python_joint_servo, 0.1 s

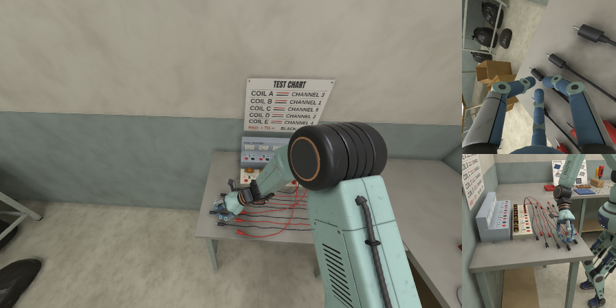R joints -16 36 116 83 38 33, 413 292 35, 4 68 -74, -4 -73 -68, 15, tips 0 -15 146, 13 8 146, -14 8 147. Torso joints 282. Base. Camera 56 215 691, 75 5 -66, 6 -100 0
arm.servo_j([-0.277, 0.621, 2.020, 1.452, 0.667, 0.578])
arm.gripper.move(0.015)
arm.move_thumb(0.000, -0.015, 0.146)
arm.move_index(0.013, 0.008, 0.146)
arm.move_middle(-0.014, 0.008, 0.147)
torso.move(0.282)
base.move(0.000, 0.000, 0.000)

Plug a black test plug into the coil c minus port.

arm.servo_j([-0.305, 0.640, 2.032, 1.575, 0.631, 0.526])
arm.move_index(0.014, 0.008, 0.147)
arm.move_middle(-0.013, 0.008, 0.147)
